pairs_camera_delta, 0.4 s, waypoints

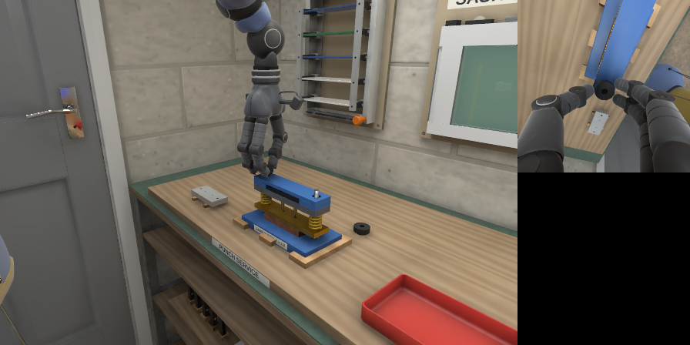R 17 -22 783, 1 94 34, -57 28 -77, 33, tips 0 -28 177, 15 27 178, -15 28 178. Camera 1170, -2 -94 -34

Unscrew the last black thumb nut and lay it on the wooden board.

position x=+0 y=+1 z=-2 rotation rx=-0.4 ry=-5.2 rz=-2.3 grip=-20 thumb thumb_x=+0 thumb_y=+1 thumb_z=+0 index index_x=+0 index_y=-8 index_z=+0 middle middle_x=+0 middle_y=-8 middle_z=+0
